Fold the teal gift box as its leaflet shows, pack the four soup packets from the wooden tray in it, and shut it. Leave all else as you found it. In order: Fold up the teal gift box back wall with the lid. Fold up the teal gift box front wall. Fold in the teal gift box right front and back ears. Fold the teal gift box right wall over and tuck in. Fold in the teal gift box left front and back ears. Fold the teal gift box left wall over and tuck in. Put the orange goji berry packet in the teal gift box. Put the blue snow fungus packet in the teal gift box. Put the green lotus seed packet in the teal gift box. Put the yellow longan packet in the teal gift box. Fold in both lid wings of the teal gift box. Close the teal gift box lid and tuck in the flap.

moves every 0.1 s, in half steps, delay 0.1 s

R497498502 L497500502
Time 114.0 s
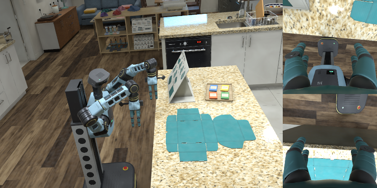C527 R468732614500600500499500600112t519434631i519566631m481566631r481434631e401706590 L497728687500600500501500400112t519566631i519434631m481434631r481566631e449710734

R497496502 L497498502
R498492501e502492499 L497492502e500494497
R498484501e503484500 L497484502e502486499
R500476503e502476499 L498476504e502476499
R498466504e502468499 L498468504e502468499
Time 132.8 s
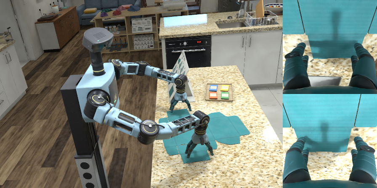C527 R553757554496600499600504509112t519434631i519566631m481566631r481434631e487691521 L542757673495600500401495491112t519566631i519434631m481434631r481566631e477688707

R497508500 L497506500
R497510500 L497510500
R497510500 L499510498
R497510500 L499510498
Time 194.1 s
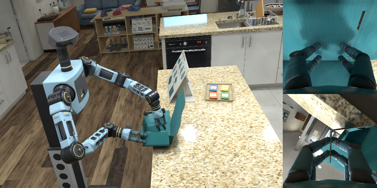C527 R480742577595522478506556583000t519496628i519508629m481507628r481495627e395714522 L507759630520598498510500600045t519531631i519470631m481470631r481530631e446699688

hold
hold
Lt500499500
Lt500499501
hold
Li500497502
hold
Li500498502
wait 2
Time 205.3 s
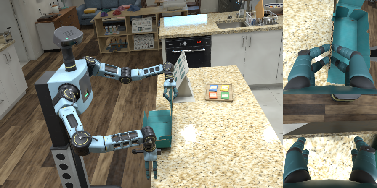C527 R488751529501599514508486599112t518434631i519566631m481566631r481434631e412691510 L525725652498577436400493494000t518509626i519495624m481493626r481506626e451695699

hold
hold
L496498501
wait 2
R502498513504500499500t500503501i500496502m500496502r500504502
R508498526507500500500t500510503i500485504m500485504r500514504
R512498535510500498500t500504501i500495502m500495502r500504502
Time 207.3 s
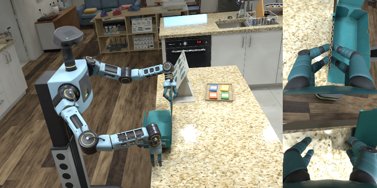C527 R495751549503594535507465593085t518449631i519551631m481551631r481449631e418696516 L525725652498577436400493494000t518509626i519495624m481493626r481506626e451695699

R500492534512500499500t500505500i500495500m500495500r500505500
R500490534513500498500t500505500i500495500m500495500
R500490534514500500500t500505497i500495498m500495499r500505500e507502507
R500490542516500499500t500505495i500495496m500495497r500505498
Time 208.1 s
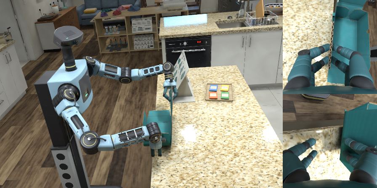C527 R496748564504586551507449586059t519463621i519538622m481538623r481460625e419699519 L525725652498577436400493494000t518509626i519495624m481493626r481506626e451695699

R503486578522500497500t500504499i500494499m500495500r500507500
R503486581520500498500t500508498i500488497m500489498r500512499 Lt501486493i500523484m500527481r500474481
R502486579516500499500t500499499i500500499m500501498r500500497
R503492571m500504498
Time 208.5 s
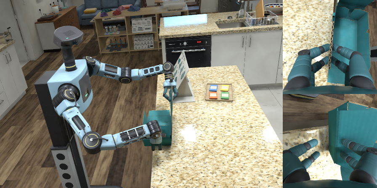C527 R497745576504579561506439579045t519468618i519530619m481529619r481469622e420702523 L525725652498577436400493494000t519509627i519496624m481494626r481506626e451695699

R502498562502500499500i500507500m500509499r500494497
R502502555494500499500t500498501m500507500
R501506553488500501500i500504501m500505500r500499500
R500512549475500503500m500504500
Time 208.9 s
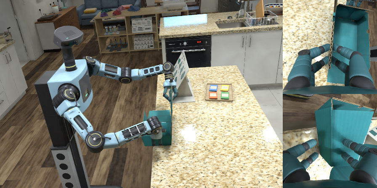C527 R498745586504580560506440580056t519463619i519536618m481536618r481464619e423703527 L525725652498577436400493494000t519509627i519496624m481493626r481506626e451695699

R500520546461500503500t500502499i500501500m500501500r500501500
R501530533451500503500t500504499i500494499m500495499r500506499
R499538520448500502500t500508498i500486496m500487497r500513497
R497544507455500502500t500515495i500476491m500477491r500523491
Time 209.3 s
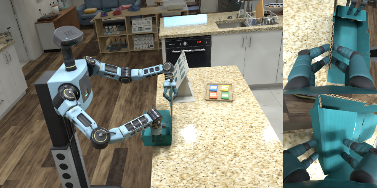C527 R498750592502592540507460591050t519467618i519533618m481533617r481468618e429702533 L525725652498577436400493494000t519509627i519496624m481494626r481506626e451695699

R496546498462500502500m500480492
R497550492463500504500t500505498i500491497m500491497r500510497
R496552491461500503500t500500501i500496499m500497500r500505500
R496556483459500504500i500498501r500503501
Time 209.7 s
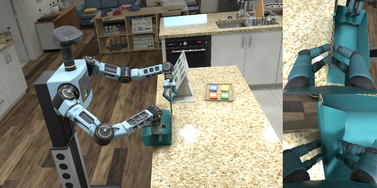C527 R498754590502598520508480598032t519475615i519523613m481523612r481476614e434700537 L524725652498577436400493494000t519509627i519496624m481494626r481506626e451695699

R495562479462500505500t500496502i500502503m500502503r500499502
R496564476469500505500t500494502i500506505m500506505r500495503
R505502494504500499500 L507502495
hold
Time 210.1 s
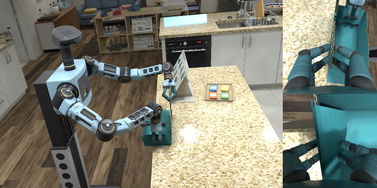C527 R498755591501600508508492599043t519470617i519528613m481529614r481471616e436699541 L524725652498576436400493494000t519509627i519496625m481494626r481506626e451694699

L502502496
Ri500499502m500498501
hold
R494498502498500501500t500502498i500497499m500497498r500502498
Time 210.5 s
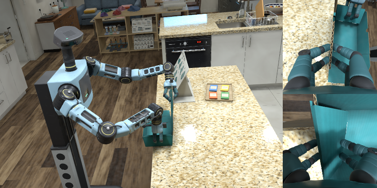C527 R499754590503599513508487599044t519469617i519529616m481530616r481471617e435700539 L525725651498577436400493494000t519509627i519496625m481494626r481506626e451695699

R496500501m500497498
Rr500503498
R497498500502500499500t500502499i500498499m500497499
R497494502509498499500
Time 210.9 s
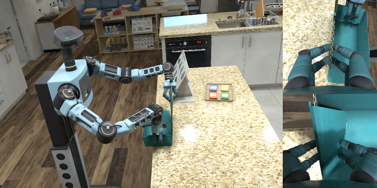C527 R499755590502599513508487599042t519470616i519528615m481528615r481471616e435699539 L525725651498577436400493495000t519509627i519496625m481494626r481506626e451695699

R495488503519498499500t500501499m500498499r500502499
R495484503527496500500t500501500i500499500m500499500r500501500
R495482503532496500500t500498501i500502501m500502501r500499501
R496480505529498499500t500497503i500503503m500504503r500498503
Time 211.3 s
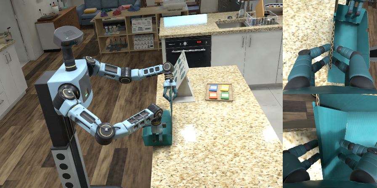C527 R499753590502597525506475597043t519469616i519528615m481528615r481469616e432700536 L525725652498577436400493494000t519509627i519496625m481494626r481506626e451695699

R496480505526498499500t500499501i500502501m500502501r500500501
R497478502523500498500t500497503i500503503m500504503r500499502
R498480501520500498500
R498484501514500500500m500503503
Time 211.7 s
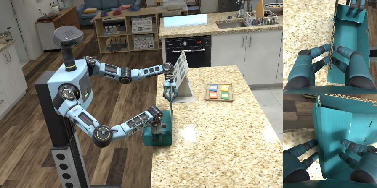C527 R499749591502592539506461592051t518465619i519532618m481532618r481465619e430702533 L525725652498577436400493494000t519509627i519496625m481494626r481506626e451695699

R498492501i500501502m500501501
hold
hold
Rr500503500
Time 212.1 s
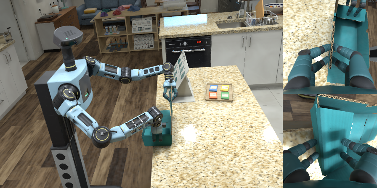C527 R499748591502591542506458591052t518465620i519533620m481533619r481465620e429702533 L525725652498577436400493494000t519509627i519496625m481494626r481506626e451695699

hold
R498502501497500500500t500501499i500500499m500499499r500503499
R497506502490500500500t500503499i500497499m500496499r500505499
R497510502483502500500
R494512502481502501500i500497498m500497498r500505498
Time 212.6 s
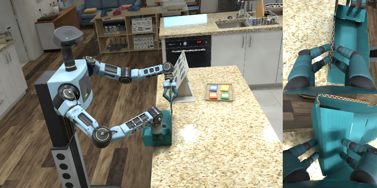C527 R498749591502592538506462592050t519466619i519532619m481531618r481466619e430701533 L525725651498577436400493494000t519509627i519496625m481494626r481506626e451695699

R494514502478502500500t500502499r500505498
R496514501481502501500i500498499
R496514501481500501500t500502499i500497499m500498499
R497516500484500501500t500501499i500498499r500503499
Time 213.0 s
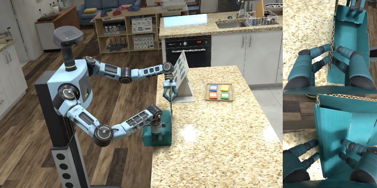C527 R498751591502596528507472596046t519468618i519531618m481530617r481469617e432701535 L525725651498577436400493495000t519509627i519496625m481494626r481506626e451695699

R497516500484500501500t500501498i500498498m500498498r500503498
R497516500486500500500t500501498i500498498m500498498
R497516500486500500500t500502498i500498498m500498498r500503498
R497516500487500502500i500497498m500498498r500503498
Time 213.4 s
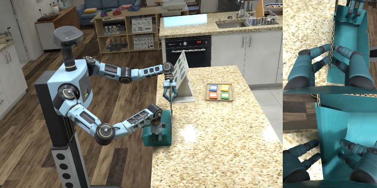C527 R498754590502598520507480598042t519470616i519528616m481527615r481471616e433700537 L525725651498577436400493495000t519509627i519496625m481494626r481506626e451695699

R497516500488500501500t500502498m500498498r500503498
R498514497488500501500
R498514497490500500500m500499500
R497516495490500500500
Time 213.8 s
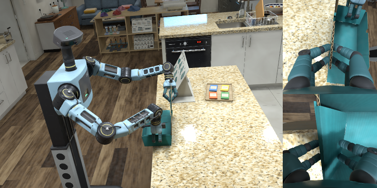C527 R498756590501599514508486599038t519472614i519526614m481525612r481473614e434700539 L524725651498577436400493495000t519509627i519496625m481494626r481506626e451695699

R497518495491500501500
R498520494491500501500
R497522492491500501500
R498524490491500501500
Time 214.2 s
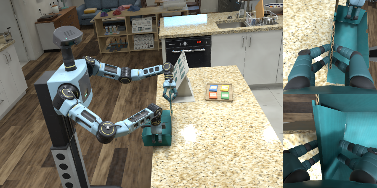C527 R498757590501600510507490599038t519472614i519526613m481525612r481473614e435700540 L524725651498577436400493495000t519509627i519496625m481494626r481506626e451695699

R498526487491500501500 L501502502
R500500500500500500500 L500500500500500500500
R500498500
hold
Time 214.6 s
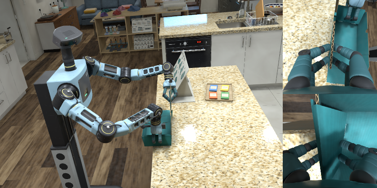C527 R498757590501600509507491599039t519472614i519527613m481526612r481473614e435700540 L524725651498577436400493495000t519509627i519496625m481494626r481506626e451695699

L499500498
hold
hold
Lt499486493i501522484m501526481r501474481
R498504497 Li501522484m501526481r501474481
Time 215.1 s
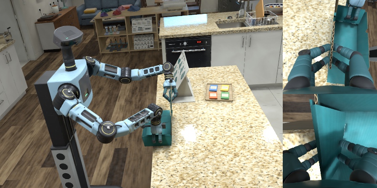C527 R498757590501600509507491599039t519472614i519527614m481526613r481473614e435700540 L525725651498577436400493495000t518509627i519496625m481494626r481506626e451695699

R499506496 Li501522484m501526481r501474481
Li501522484m501526481r501474481
R498506494 Li501522484m501526481r501474481
R498508494 Li501522484m501526481r501474481
R498508494498500501500 Li501522484m501526481r501474481
Li501522484m501526481r501474481
Li501522484m501526481r501474481
R499500498500500500500 Li501522484m501526481r501474481
Li501522484m501526481r501474481
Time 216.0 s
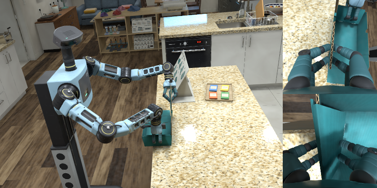C527 R498757589501600509507491599038t519472614i519526614m481525613r481473614e435700540 L524725651498577436400493495000t518509627i519496625m481494626r481506626e451695699

Li501522484m501526481r501474481
Li501522484m501526481r501474481
Li501522483m501526481r501474480
Li501522483m501526481r501474480
hold
R498504497
R498508494497500500500
R498510494
hold
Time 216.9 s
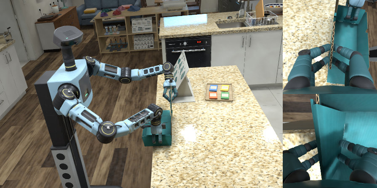C527 R498757589501600509507491599038t519472614i519526614m481525613r481473614e435700540 L524725651498577436400493495000t518509627i519496624m481494626r481506626e451695699

R498508494498502501500
R498510494
hold
R500510493
